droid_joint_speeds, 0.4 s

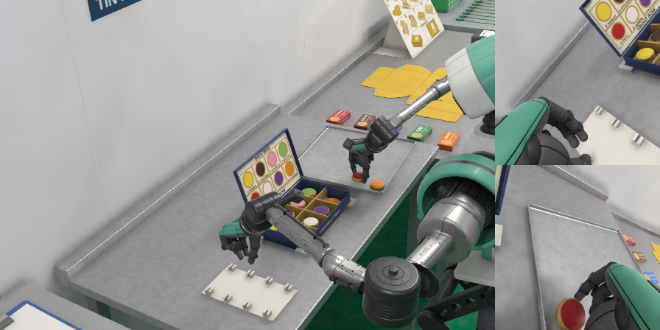R joints 101 58 -110 125 -134 87 -70, 463 -223 36, 1 0 -100, 80 -60 1, 25, tips 15 19 124, 16 74 125, 6 44 67, -9 41 60, -21 40 54. L joints 38 87 -28 111 88 -57 2, 486 359 130, 0 -1 -100, -93 36 0, 14, tips 15 -32 124, 23 -62 126, 7 -61 125, -10 -40 66, -21 -39 59. Torso joints 254. Base. Camera -230 1365 1089, 49 -71 -50, -84 -53 -7

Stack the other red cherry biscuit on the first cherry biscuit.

[0.09, -0.66, 0.19, -0.21, 0.38, 0.34, 0.29, 0.89, 0.000, 0.000, 0.000, 0.000, 0.000, 0.000, 0.000, 0.000, 0.000, 0.000, 0.000, 0.000, 0.000, 0.000, 0.000, 0.00, 0.00, 0.00, 0.00, 0.00, -0.01, 0.00, 0.85, 0.000, 0.000, 0.000, 0.000, 0.000, 0.000, 0.000, 0.000, 0.000, 0.000, 0.000, 0.000, 0.000, 0.000, 0.000, -0.002, 0.000, 0.000, 0.000]
